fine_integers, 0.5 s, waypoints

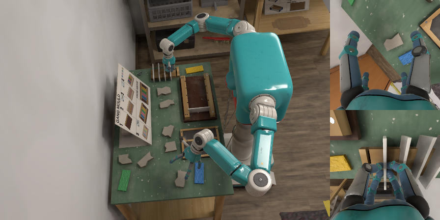R 484 -308 27, 0 0 -100, 74 -67 0, 11, tips 0 -12 124, 12 0 124, 0 12 124, -12 0 124. L 399 425 145, 43 18 -89, 4 -98 -18, 126, tips 0 73 123, 73 0 123, 0 -73 123, -73 0 123. Base. Camera 349 1031 1509, 9 -56 -82, -99 -1 -11
48446,-30808,2680,28669,12777,2,1097,0,-1198,12370,1214,0,12422,0,1239,12372,-1178,0,12361,39851,42544,14548,-28846,-30,-6512,12610,0,7271,12312,7279,0,12309,0,-7277,12309,-7277,0,12310,0,0,0

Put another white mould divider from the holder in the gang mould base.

48470,-30733,2622,28637,12839,6,0,0,1446,10506,-2406,0,9414,0,-2016,9676,2095,0,9621,39855,42534,14550,-28836,40,-6547,12610,0,7274,12311,7281,0,12307,0,-7281,12307,-7281,0,12308,11,-1,-2
